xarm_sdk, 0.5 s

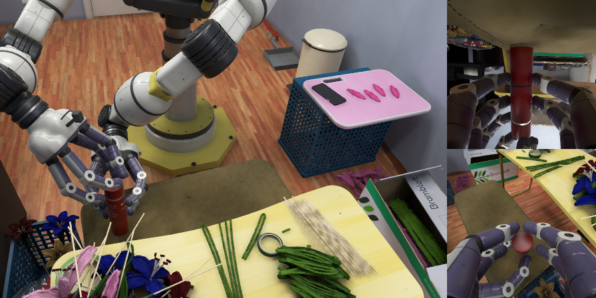R 828 104 552, 0 71 -71, 100 3 3, 6, tips 29 -15 234, 29 16 235, -29 47 235, -29 -47 234. L 819 99 431, 88 44 -17, -45 89 -2, 40, tips 29 33 234, 29 -33 234, -29 -35 234, -29 35 234. Camera 1397 508 1292, -72 -14 -68, -25 97 7
right.set_servo_cartesian([827.6, 104.1, 551.8, 177.8, -44.9, 93.5])
right.set_gripper_position(24)
right.move_thumb(29.5, -15.4, 234.3)
right.move_index(29.5, 15.9, 234.8)
right.move_middle(-29.5, 46.8, 234.6)
right.move_ring(-29.5, -46.9, 234.3)
left.set_servo_cartesian([818.9, 99.1, 431.3, -174.2, 80.1, -147.5])
left.set_gripper_position(170)
left.move_thumb(29.4, 32.8, 234.0)
left.move_index(29.5, -33.3, 233.7)
left.move_middle(-29.5, -35.3, 234.0)
left.move_ring(-29.5, 35.1, 233.9)

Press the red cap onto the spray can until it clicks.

right.set_servo_cartesian([828.6, 82.8, 534.7, 178.0, -45.0, 93.4])
right.set_gripper_position(22)
right.move_thumb(29.5, -15.2, 234.2)
right.move_index(29.5, 15.9, 234.7)
right.move_middle(-29.5, 47.2, 234.0)
right.move_ring(-29.5, -47.2, 233.8)
left.set_servo_cartesian([818.1, 99.3, 427.0, -174.0, 79.9, -147.2])
left.set_gripper_position(108)
left.move_thumb(29.5, 9.9, 225.4)
left.move_index(29.5, -0.8, 221.0)
left.move_middle(-29.5, -0.5, 220.7)
left.move_ring(-29.5, 0.2, 220.6)
